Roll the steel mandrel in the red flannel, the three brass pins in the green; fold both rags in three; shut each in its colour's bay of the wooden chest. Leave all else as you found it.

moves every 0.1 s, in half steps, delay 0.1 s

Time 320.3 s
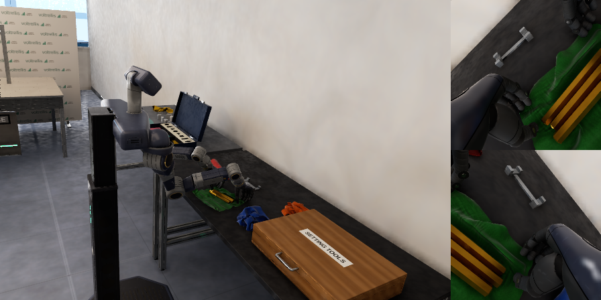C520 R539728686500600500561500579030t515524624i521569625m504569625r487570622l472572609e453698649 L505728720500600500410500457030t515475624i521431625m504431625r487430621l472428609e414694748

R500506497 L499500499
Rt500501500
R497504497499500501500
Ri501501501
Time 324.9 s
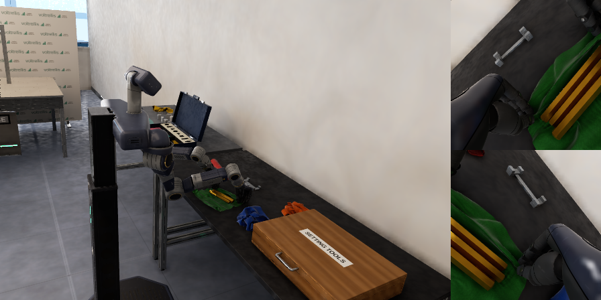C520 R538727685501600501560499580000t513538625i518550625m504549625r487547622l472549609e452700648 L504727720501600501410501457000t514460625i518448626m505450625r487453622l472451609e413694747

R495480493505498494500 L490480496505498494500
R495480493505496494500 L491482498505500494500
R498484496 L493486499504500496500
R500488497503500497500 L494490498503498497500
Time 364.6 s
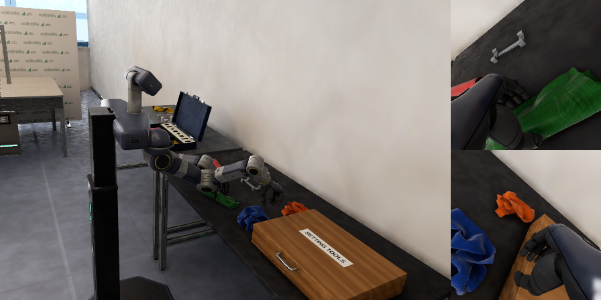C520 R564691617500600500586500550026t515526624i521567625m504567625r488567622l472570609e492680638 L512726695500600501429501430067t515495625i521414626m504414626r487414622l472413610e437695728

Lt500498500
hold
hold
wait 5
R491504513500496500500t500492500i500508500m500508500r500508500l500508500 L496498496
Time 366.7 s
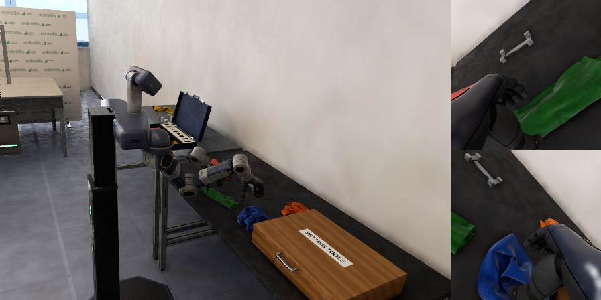C520 R544703651500600500570500571069t515505624i521588625m504588625r488589622l472591608e466694648 L501719702500600500422500437066t515494624i521413625m504413625r487413622l473413610e425698735

R462528557501490499500 L477500520500506500500
R462532555501490499500 L477504520500504500500
R462534552500490500500e457518497 L476506518500504500500
R463536550501490501500 L477506517500506500500
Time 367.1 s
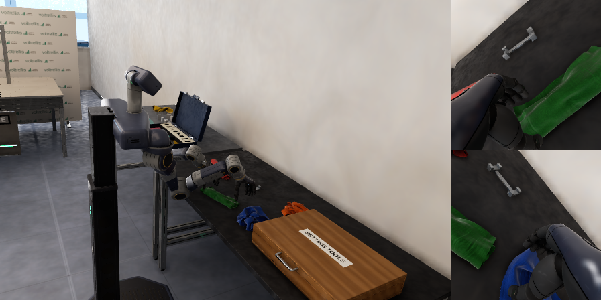C520 R537709663501600500565500576069t515505624i521588625m504589625r488589622l472591608e458698647 L496719706500600500420500440066t515494624i521413625m504413625r487413622l473413610e420700736

R465538549501490501500 L480510517
R470532540500492500500 L485508514500504500500
R478522528500494500500 L488506508
R488512513
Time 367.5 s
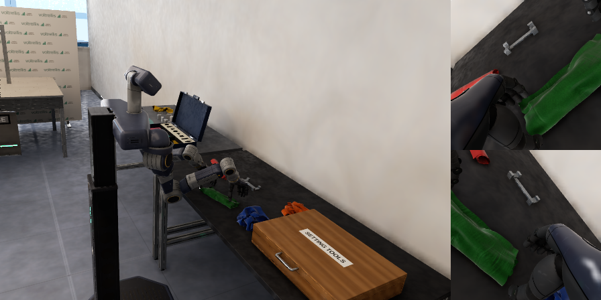C520 R529717674500600500559500581069t515505624i521588625m504589625r488589622l472591608e449702644 L492721710500600500417500444066t515494624i521413625m504413625r487413622l473413610e411702737

hold
L500500500
hold
hold
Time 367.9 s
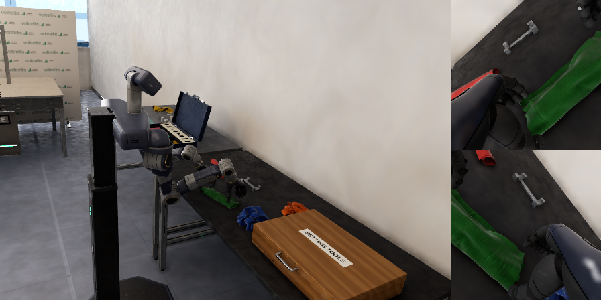C520 R528719675500600500558500581069t515505624i521588625m504589625r488589622l472591608e448703644 L492722711500600500417500444066t515494624i521413625m504413625r487413622l473413610e411703737

hold
R500498497
hold
L500500497
hold
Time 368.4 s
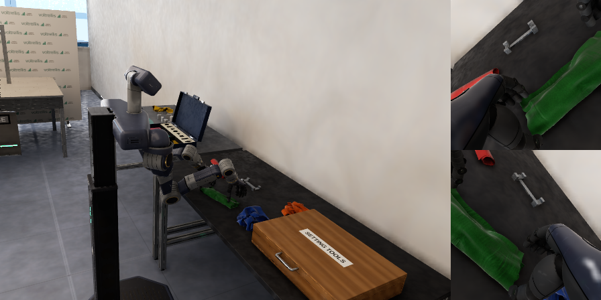C520 R528718675500600500558500581069t515505624i521588625m504589625r488589622l472591608e449703644 L492722711500600500417500444066t515494624i521413625m504413625r487413622l473413610e411703737

hold
hold
R496510496500502500500 L497504500
R493524496500506500500 L499512501
R491528498501506499500 L500516500
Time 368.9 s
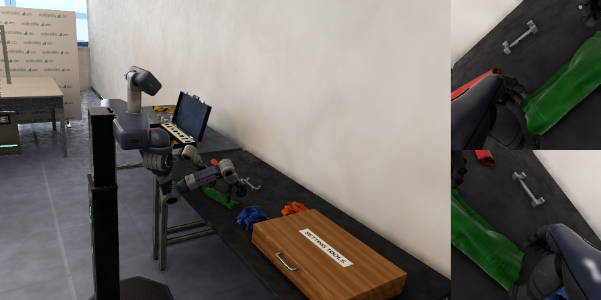C520 R528720675500600500559500580069t515505624i521588625m504589625r488589622l472591608e447704642 L492723711500600500417500444066t515494624i521413625m504413625r487413622l473413610e410703737

R494528498501506499500 L499516499
R499528499 L499518499e493500502
R499526499 L499520499501500501500e493500502
R499516499 L499512499
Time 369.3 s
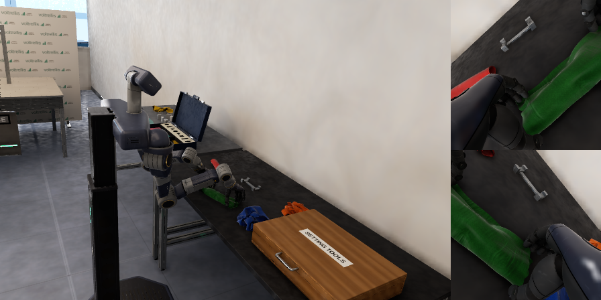C520 R527727675500600500562500578069t515505624i521588625m504589625r488589622l472591608e444706639 L492727711500600500417500444066t515494624i521413625m504413625r487413622l473413610e408704736

hold
hold
Rt500505500i500496500m500496500r500496500l500494501 Lt500496500i500505500m500504500r500504500l499500499
Rt500506500i500495500m500495500l500493501 Lt500495500i500506500m500505500r500505500l499501499
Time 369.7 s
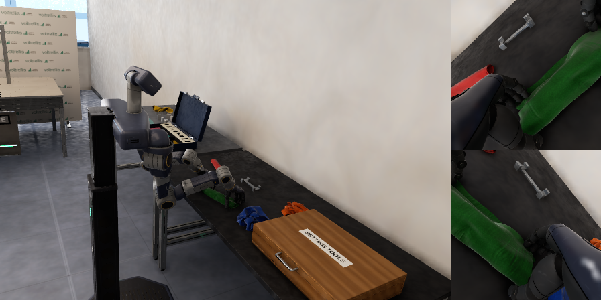C520 R527728675501600500562499578068t515506624i521588625m504588625r488589622l472590609e444706638 L492728711499600500417500444065t515493624i521414625m504413625r487413622l473414610e408704736

Rm500495500r500496500l500494500 Lt500495500i500506500m500505500l499500499
Rt500505500i500495500m500495500r500495500l500496500 Lt500495500i500506500m500505500r500505500l499498499
Rt500504500i500495500m500495500r500495500l500496500 L499500499t500496500i500505500m500505500r500505500l499497498
R499500499t500504500i500495500m500495500r500495500l500495500 Lt500496500i500505500m500505500r500505500l499497498
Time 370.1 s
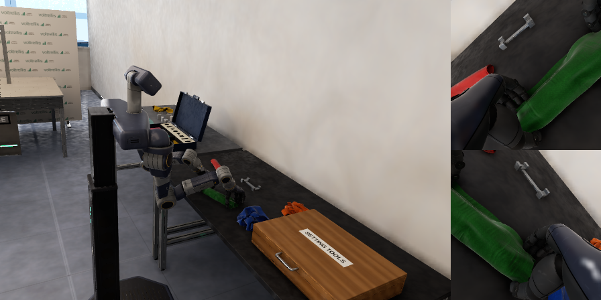C520 R527728675501600500562499578054t515512624i521581625m504582625r488583622l472582609e444706638 L492728711499600500417500444052t515487624i521422625m504420626r487420622l473417611e408704736

Rt500504500i500495500m500495500r500495500l500495500 Lt500496500i500505500m500505500r500505500l499492498
R499502499t500504500i500495500m500495500r500495500l500496500 L499500499t500496500i500504500m500506500r500505500
Rt500504500i500495500m500495500r500495500l500495500 Lt500496500i500504500m500505500r500505500
Rt500504500i500495500m500495500r500495500l500495500 L499502499t500496500i500504500m500506500r500505500
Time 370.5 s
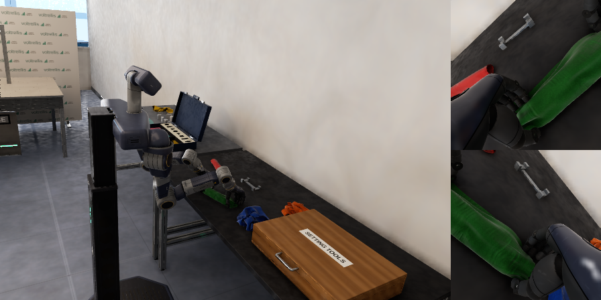C520 R527728675501600500562499578044t515517624i521576625m504576625r488577622l472576609e444706638 L492728711499600500417500444041t515483624i521427625m504427626r487426622l472410609e408704736

Rt500504500i500495500m500495500r500495500l500495500 Lt500496500i500504500m500506500r500506500
Rt500504500i500495500m500495500r500495500l500495500 L499500499t500496500i500504500m500505500r500506500
Rt500504500i500495500m500496500r500495500l500495500 Lt500496500i500504500m500505500r500506500
Rt500504500i500494500m500496500r500495500l500495500 Lt500496500i500504500m500505500r500506500
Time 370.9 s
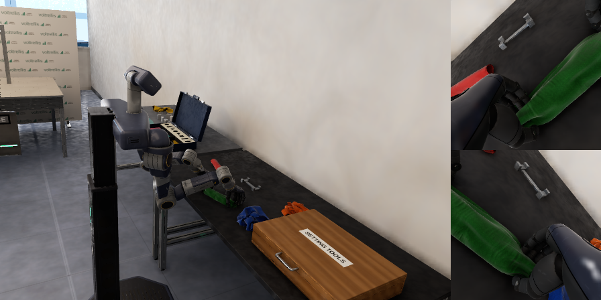C520 R527728675501600500562499578034t515521624i521571626m504570625r488571622l472570609e444706638 L492728711499600500417500444032t515478624i521431625m504433625r487433622l472410609e407704736

Rt500504500i500494500m500496500r499495500l500495500 Lt500496500i500504500m500505500r500506500
Rt500504500i500494500m500496501r499494500l501495500 Lt500496500i500505500m500505500r500506500
Rt500505500i500494500m500496501r500494500l501494500 Lt500496500i500505500m500505500r500506500
Rt500505500i500493499m500496500r500494500l500495500 Lt500496500i500505500m500505500r500506500
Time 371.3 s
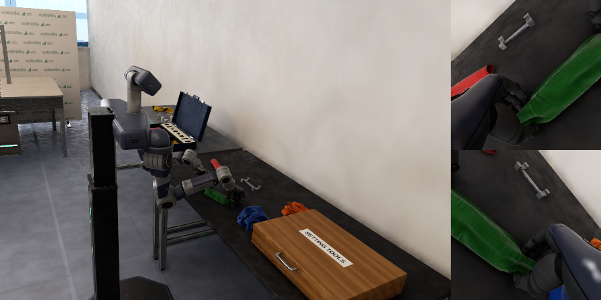C520 R527728675501600500562499578025t515525624i521566626m504565625r487564622l473564609e444706638 L492728711500600500417500444023t515474625i521435626m504439626r487440622l472410609e407704736

Rt500505500i500492499m500495500r500494500l500495500 Lt500495500i500506500m500506500r500506500
Rt500505500i500492499m500495500r500494500l500495500 L499502499t500495500i500506500m500506500r500506500
Rt499505500m500495500r500494500l500495500 Lt500495500i500506500m500506500r500506500
Rt499506500i500493500m500495500r500494500l500495500 L499500499500500500500t500495500i500507500m500506500r500506499
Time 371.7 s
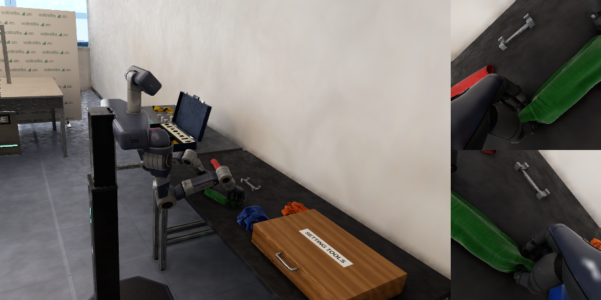C520 R527728675501600501562499578014t515530625i521560626m504559625r487557622l472557609e444706638 L492728711500600500417500444012t515469625i521440626m504445626r487447622l472410609e407704736

Rt500506500i500493500m500495500r500494500l500495500 Lt500495499i500507499m500506499r500506499
Rt500507499i500492499m500495500r500494500l500494500 Lt499494499i500508499m500507499
Rt500508499i500496499m500495500r500494499l500495500 Li500508499m500506499
Rt500508499m500494499 Lt499499500i499508499
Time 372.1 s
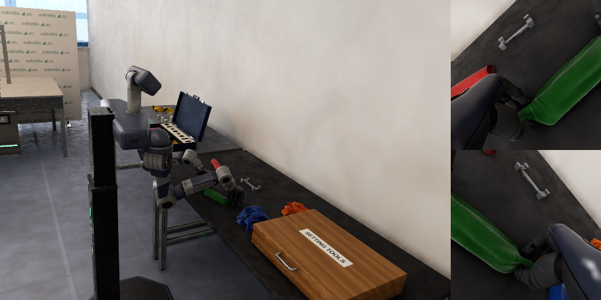C520 R527728675501600501562499578008t515533625i521557627m504554626r487549622l472551610e444706638 L492728711500600500417500444006t516468625i522445627m504450626r487453621l472410609e407704736

R498502496t500503499m500494499 Lt500493498i499506498m500503498
Rm500493499 Lt501483495i499510496m500506497
Rt500510497i499492497m500497498 Lt502475491i499513494m501508496l501501500
Rt501520494i499488496m501496497 Lt502473490i498515494
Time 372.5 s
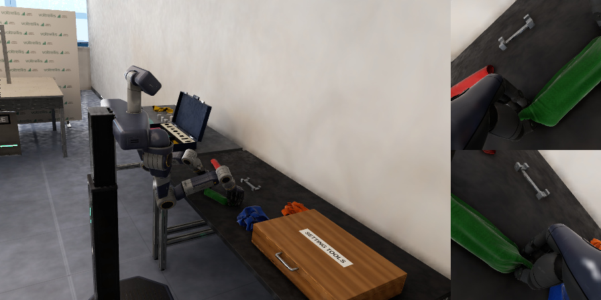C520 R527728675501600501562499578007t516532625i521557626m504551626r487547621l472549609e444706638 L492728711500600500417500444003t516467625i522448626m503450626r487453621l472410609e408704736

Rt502528490i499484494m501495496 Lt502474490i498514494
Rt502528489m501493496 Ll500502500
L499500499
hold
R500500497 L499502499l500502500
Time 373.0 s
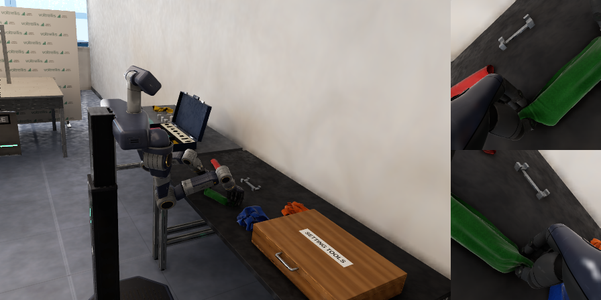C520 R527728675500600500562499578004t516536625i523555626m504554626r487547621l472549609e444706638 L492728711500600500417500444002t516466625i521447626m504450626r487453621l473413609e408704736

hold
R500502497
Ll500501500
Ll500501500
hold
Ll500501500
Ll500501500
Ll500501500
Ll500501500
Ll500501500
Ll500501500
Ll500501500
Ll500501500
Ll500501500
Ll500501500
Ll500501500
R500500497 Ll500501500
Ll500501500
R500502497 Ll500501500
Ll500501500
Ll500501500
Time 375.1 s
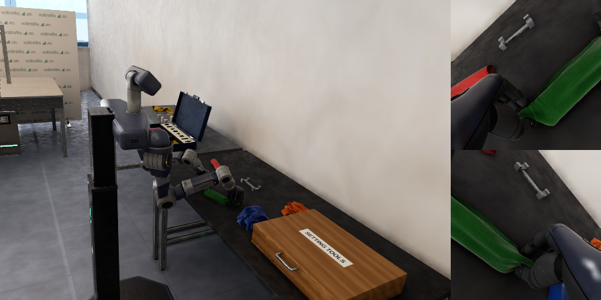C520 R527728675500600500562499578004t516536625i523555626m504554626r487547621l472549609e444706638 L492728711500600500417500444002t516466625i521447626m504450626r487453621l472421609e408704736

Lm500509495l500501500
Ll500501500
Ll500501500
L499500499l500501500
R500498497 L499496499l500502500
R500492497 L499492499
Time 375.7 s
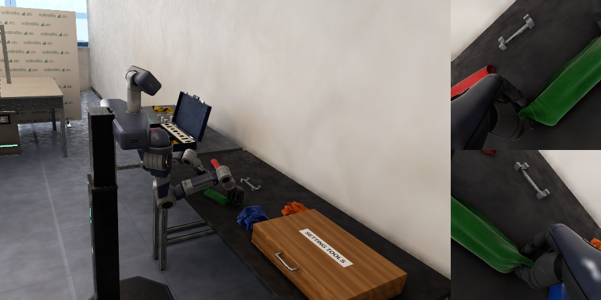C520 R527728675500600500562500578004t516536625i523555626m504554626r487547621l472549609e444706638 L492728711500600500417500444002t516466625i521447626m503451626r487453621l472422609e408704736

R500486497 L499486499
R500480497 L497480500l500502500
R500478497 L497476500
R499478499 L499476499
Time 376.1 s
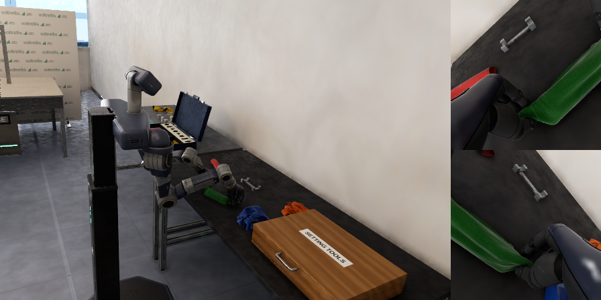C520 R527724675500600500562500578003t516536625i523555626m504554626r487547621l472549609e445706640 L492724711500600500417500444002t516466625i521447626m503451626r487453621l472424609e409703737

R499478499 L500478500l500502500
R500476497 L499478499
R500476497 L499478499
R499478499499502501500 L497478500l500502500
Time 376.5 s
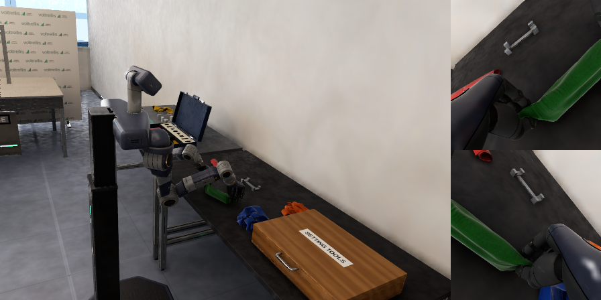C520 R527720675500600500562500578003t516537625i523555626m504554626r487547621l472549609e446704642 L492720711500600500417500444002t517465625i521447626m503451626r487453621l472426609e412702737

R499482499 L497482500
R499486499500500500500 L499486499
Ll501502500
R498494496 Li498515494
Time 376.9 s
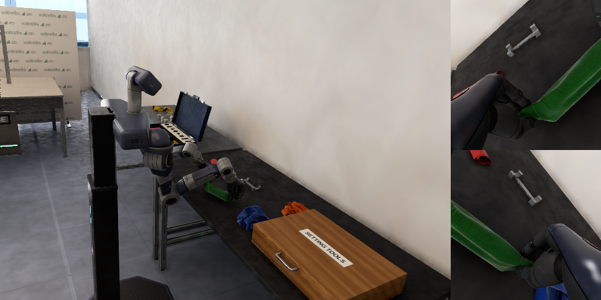C520 R527718675500600500563500578003t516537625i523555626m504554626r487547621l472549609e447703643 L492717711500600500417500444002t517465625i521447626m503451626r487453621l472428609e414701738

L497496500
Ll500501500
R499498499 Li501516494
hold
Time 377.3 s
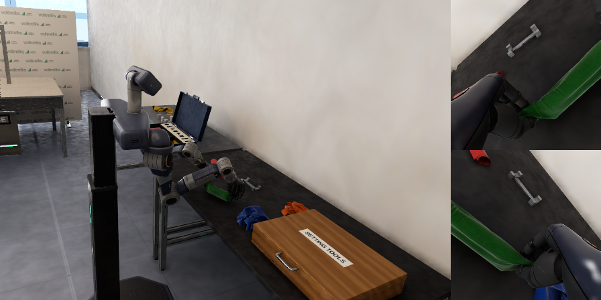C520 R527717675500600500563500578003t516537625i523555626m504555626r487547621l472549609e447703643 L492717711500600500417500444000t517464624i519447626m503451626r487453621l473429609e413701738

Ll500501500
hold
Lt500476490
R497496500 L496498499l500501500
R485496508 L485496508
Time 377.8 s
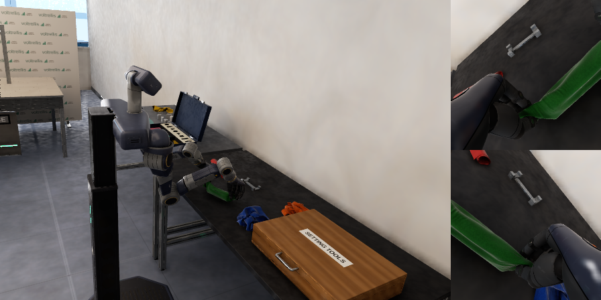C520 R527717675500600500563500578003t516537625i523555626m504555626r487547621l472549609e447703643 L492717711500600500417500444000t518464624i521447626m503451626r487453621l472430609e413701738

R470496519 L471496520l500501500e466504508
R454494531 L457494534l500501500e448508507
R446492540 L447494544e434510502
R444492541500502500500 L446494546500502500500l500501500e429510498
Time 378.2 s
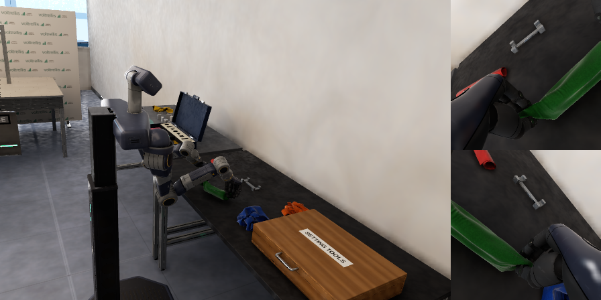C520 R520717680500600500563500578003t516537625i523555626m504555626r487547621l472549609e441705641 L485717717500600500417500444000t518464624i521447626m503451626r487453621l472431609e402703739

R448494540 L450496544l500501500e432506498
R454496539 L456496541e438502498
R458496538500502500500 L460496539l500501500e442498496
R461496535 L463496539500502500500l500501500e446496497
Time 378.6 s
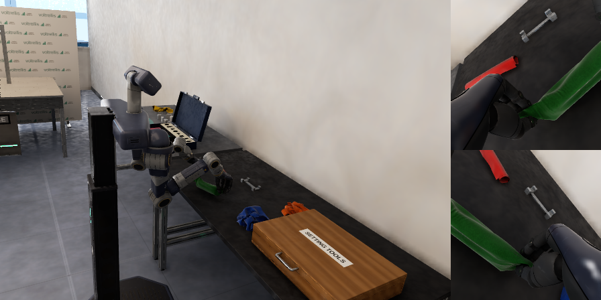C520 R509716690500600500564500577003t516537625i523555626m504555626r487547621l472549609e436706639 L475716727500600500417500445000t518464624i521447626m503451626r487453621l472432609e388704737

R462494533 L464496538e450494499
R466494532 L467496535l500501500e457492500
R471496530500502500500 L472496531l500501500e462490501
R475498528 L475496528500502500500l501502500
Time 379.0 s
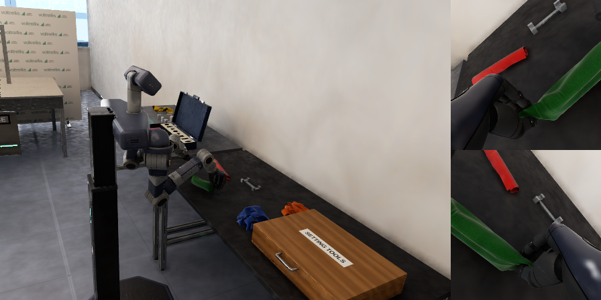C520 R501716698500600499564500577003t516537625i523555626m504555626r487547621l472549609e432705640 L468716735500600500416500445000t518464624i521447626m503451626r487453621l472433609e377702737

R477496525 L478496528
R480496522e488494508 L480496525
R481496521503502500500e489492509 L482494524l500501500
R486496519e491494508 L484496521500502500500
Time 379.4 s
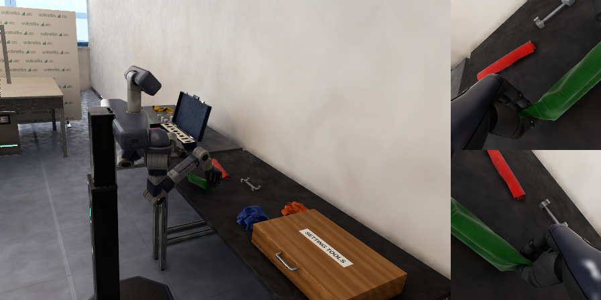C520 R497716704500600500565500576003t516537625i523555626m504555626r487547621l472549609e430704641 L463716742500600500416500446000t518464624i521447626m503451626r488453621l473434609e371700737

R488498516500502500500 L487496518
R489498512 L490496515l500501500
R492496509 L492498512l500502500
R495498509499500501500 L495498509499502501500
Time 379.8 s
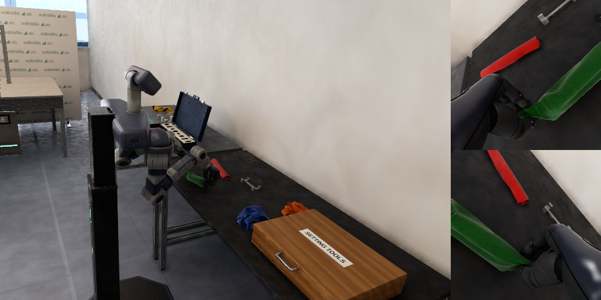C520 R494716708500600500566500575003t516537625i523555626m504555626r487547621l472549609e429703642 L461716746501600500415500447000t518464624i521447626m503451626r488453621l472435609e368699736

R499502507497500503500 L496502507496502504500
R507516507493502507500 L505516510493500507500l501502500
R513528509489500512500 L512528511491500510500
R516526512489500512500 L515528510488500513500
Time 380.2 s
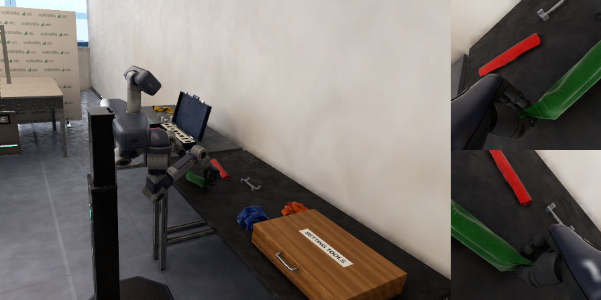C520 R495719710496600496566506575003t516537625i523555626m504555626r487547621l472549609e431701647 L461719748496600496415494448000t518464624i521447626m503451626r488453621l472437609e370698739

R515520510489500512500 L515520510488500513500l500502500
R513514509489500512500 L513514509489500512500
R512510508489500512500 L513512509489500512500
R512510508488500513500 L512512511489500512500l501502499
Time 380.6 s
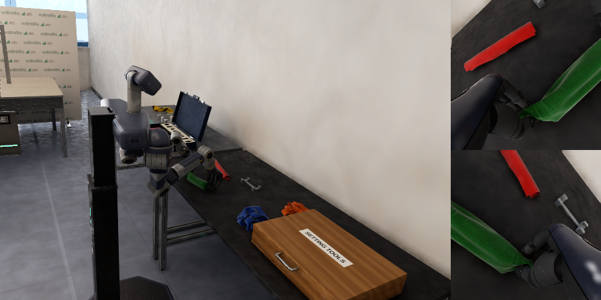C520 R498723713486598487565519574003t516537625i523555626m504555626r487547621l472549609e436696653 L464723751486598487416481449000t518464624i521448626m503451626r488453621l472439609e377696745

R512510508488500513500 L510510509489500512500
R510508509491500513500 L510508509491500513500
R510506506489500512500 L510506506489500512500
R509504505492500509500 L507502504492500509500
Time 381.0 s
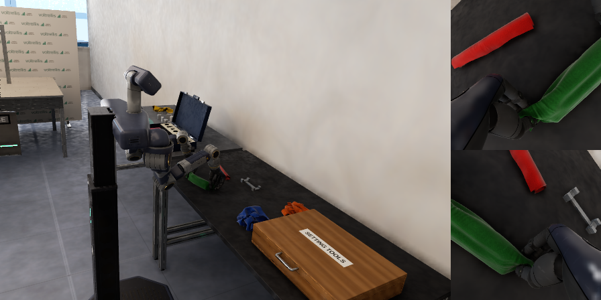C520 R500726715476595479562532572002t516537625i523554626m504554626r487547621l472549609e442690659 L467726753476595479419469451000t518465624i521448626m503451626r488453621l473441609e383693750

R506500502495500506500 L504500501495500506500
L503500500497500503500
hold
R499500499500500500500 L499498499
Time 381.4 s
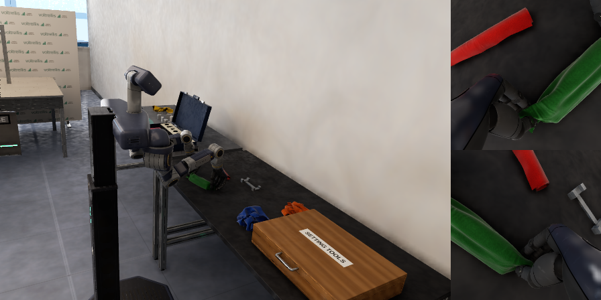C520 R501726716472593475561537570002t516537625i523554626m504554626r487547621l472549609e444688661 L468726753473593475420463452000t518465624i521448626m503451626r488453621l473441609e386692752

hold
R500498497
R500500497t501524490 Lt500476491m502508496l500499500
Rt500516494i498493497m500497498r500506501l499505501 Lt499484494i499507497m501501498r500495501l500496501
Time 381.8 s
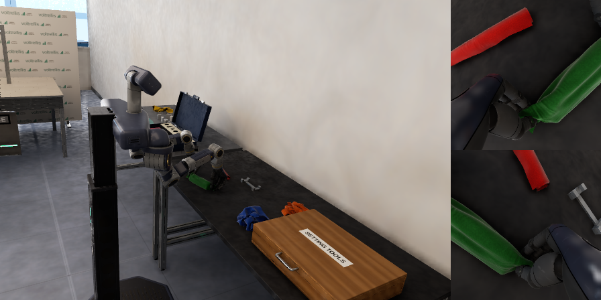C520 R501726716472593475561537570002t516537625i523554626m504554626r487547621l472549609e444688661 L467726753473593475420464452000t518465624i521448626m503451626r488453621l473441609e386692752

Rt499499498i498506499m500508499r499517502l499513501 Lt498500498i500493499m501490499r499486502l500493501
Rt499488500i499515500m500513499r500518501l499520501 Lt497511499i500485500m500478501r498477502l500489501
Rt499485500i499517500m500515499r500518500l501520499 Lt497514500i500483499m501482499r500485500l501491500
Rt499485501i500513500r501510499l502512499 Lt498513501i500486500m500487500l500493500
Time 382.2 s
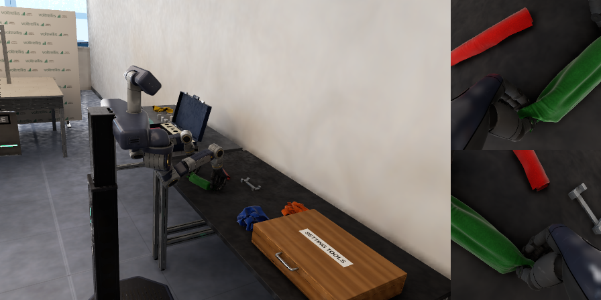C520 R501726716472593475561537570010t516535624i521559625m504561625r487561623l471561611e444688661 L467726753473593475420464452009t516466623i521442626m504442625r487441623l472434610e386692752

Rt500494500i500504499m500505500 Lt500505501i500494500m500496499r501495499
R498498496t500499500i500501500 Lm500499500
hold
hold
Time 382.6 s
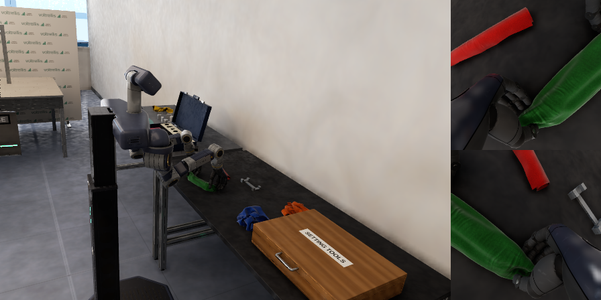C520 R501726715472593475561537570033t515522624i521571625m504571625r488571622l473573610e444688661 L467726753473593475420464452033t515477624i521429626m504429625r487430622l472427610e386692752

hold
hold
Rm500500501
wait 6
R498502496m500501500
hold
Rm500501500
hold
R500500497
R503492500 L501492501
R507482498 L503482505
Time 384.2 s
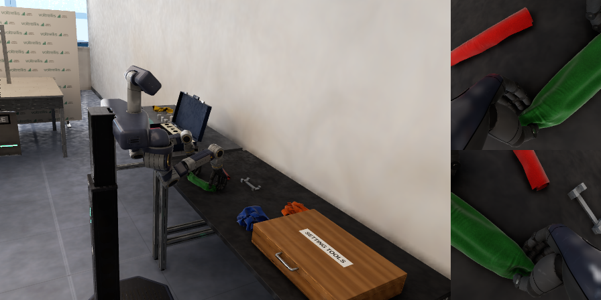C520 R501726715472593475561537570032t515523624i521570625m504570625r488571622l473573610e444688661 L467726753473593475420464452033t515477625i521429626m504429625r487429622l472427610e386692752

R510470498501502499500 L502472507503502500500
R513462498504504496500 L500464506504502498500
R512460495508504491500e493492507 L499458501508500491500
R509458492511506488500 L496458499512500487500
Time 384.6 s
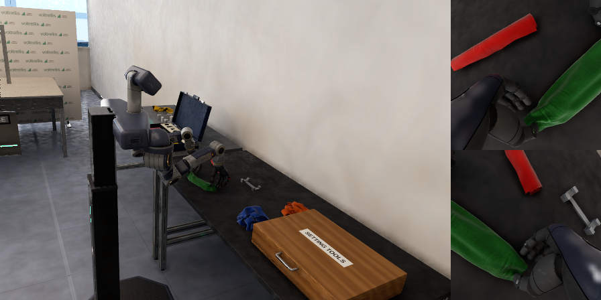C520 R504720716474594477563534570033t515523624i521570625m504571625r488571622l473573610e444686662 L468720756474594477419466452033t515477625i521429626m504429625r487429622l472427610e386690754

R506458490510506485500 L494458498513500485500
R505460488512506484500 L496460496512500487500e486494504
R504468490509504487500 L498466496509500490500
R502476491505504491500 L498476496507500493500
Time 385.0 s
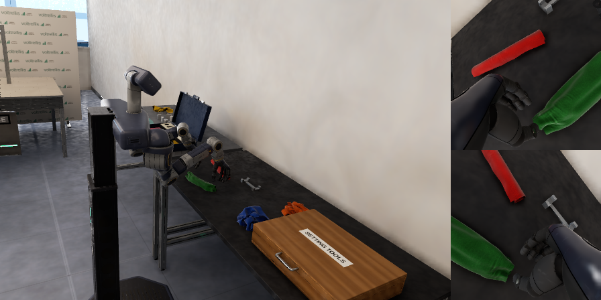C520 R506712714483597486569522569033t515523624i521570625m504571625r488571622l473573610e441688661 L468712756483597485416478450033t515477625i521429626m504429625r487429622l472427610e384689754

R502486494 L497488497504500496500
R500496497501500499500 L499496499
L500498497
hold
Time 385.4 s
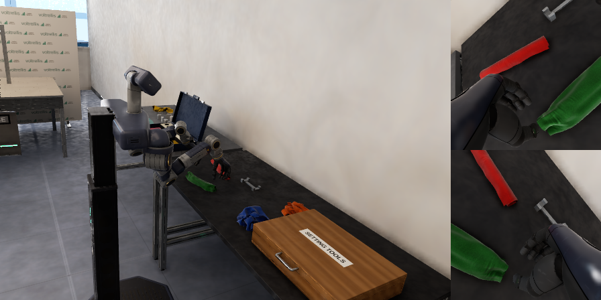C520 R506709714487598488571518569033t515523624i521570625m504571625r488571622l473573610e440689661 L468709756487598489416483449033t515477625i521429626m504429625r487429622l472427610e383689754

hold
hold
L500498497
L501498496
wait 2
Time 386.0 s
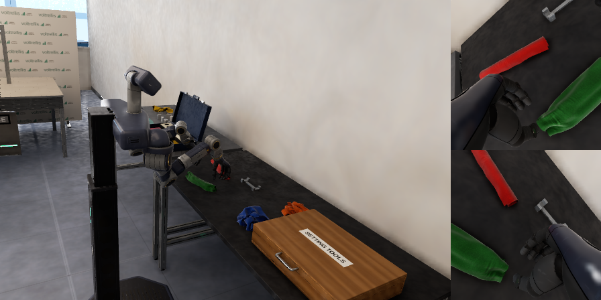C520 R506709714487598488570518569033t515523624i521570625m504571625r488571622l473573610e440689661 L468709756487598489416483449033t515477625i521429626m504429625r487429622l472427610e383689754

hold
B499497500
B498486500
B496472500
B494459501
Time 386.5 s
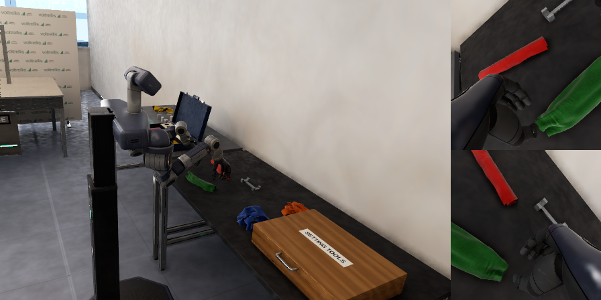C520 R507709711487598488570518569033t515523624i521570625m504571625r488571622l473573610e442689655 L469709753487598488416483449033t515477625i521429626m504429625r487429622l472427610e385689748

B493449501
B492443500
R499498499 B491442500
B492446501
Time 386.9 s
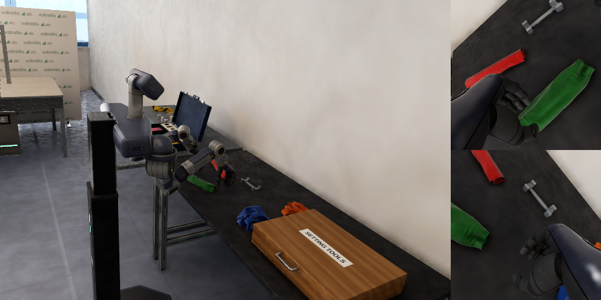C520 R515709687487598488570518569033t515523624i521570625m504571625r488571622l473573610e449689632 L476709729487598489416483449033t515477625i521429626m504429625r487429622l472427610e392689725

B493452501
B495462500
B496475500
B498489500
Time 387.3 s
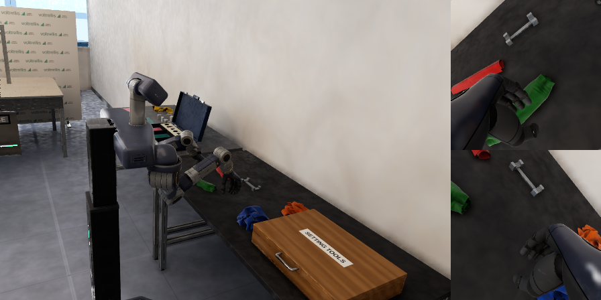C520 R520709669487598489570517569033t515523624i521570625m504571625r488571622l473573610e454689615 L482709710487598489416483449033t515477625i521429626m504429625r487429622l472427610e396689708

hold
hold
hold
hold
